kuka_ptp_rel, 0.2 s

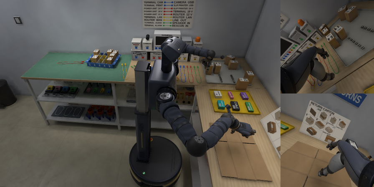R joints 95 62 -103 120 46 -48 81, 556 -193 161, 17 27 -95, 98 0 17, 89, tips 15 -5 125, 24 99 126, 6 98 125, -10 40 67, -21 39 59. L joints 103 89 -102 113 56 -105 108, 399 551 173, -1 -1 -100, -1 -100 1, 63, tips 15 -8 124, 24 -85 126, 6 -86 125, -10 -40 66, -22 -39 60. Torso joints 682. Base. Camera 113 -1054 1091, -18 76 -62, 98 20 -3

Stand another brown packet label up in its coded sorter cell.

R: GRIP(88.9)
L: PTP_REL {A1 -0.60, A2 1.07, A3 0.77, A4 -4.73, A5 -1.92, A6 8.06, A7 -11.35}
L: GRIP(62.9)
